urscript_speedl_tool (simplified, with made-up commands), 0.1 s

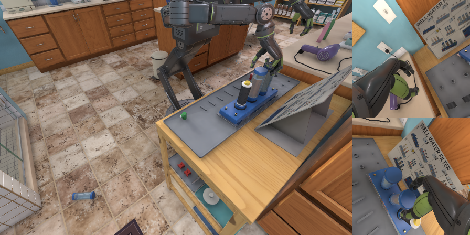R 375 376 681, -18 98 6, 90 19 -39, 73, tips 15 3 125, 24 91 125, 6 91 125, -10 40 66, -21 39 59. L 666 331 992, 2 100 -3, -62 4 79, 41, tips 15 -19 124, 23 -74 126, 6 -75 126, -10 -40 66, -22 -39 60. Base. Camera 1379, -2 70 71, 100 3 0

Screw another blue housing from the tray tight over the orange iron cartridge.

right: speedl(in_tool([-0.001, 0.005, 0.036, 0.00, -0.04, -0.08]), a=5)
right: rq_move(61)
right: set_thumb([0.000, 0.000, 0.000])
right: set_index([0.000, 0.000, 0.000])
right: set_middle([0.000, 0.000, 0.000])
right: set_ring([0.000, 0.000, 0.000])
right: set_little([0.000, 0.000, 0.000])
left: speedl(in_tool([0.000, 0.000, 0.000, 0.00, 0.00, 0.00]), a=5)
left: rq_move(147)
left: set_thumb([0.000, 0.000, 0.000])
left: set_index([0.000, 0.000, 0.000])
left: set_middle([0.000, 0.000, 0.000])
left: set_ring([0.000, 0.000, 0.000])
left: set_little([0.000, 0.000, 0.000])
set_base([0.000, 0.000, 0.00])
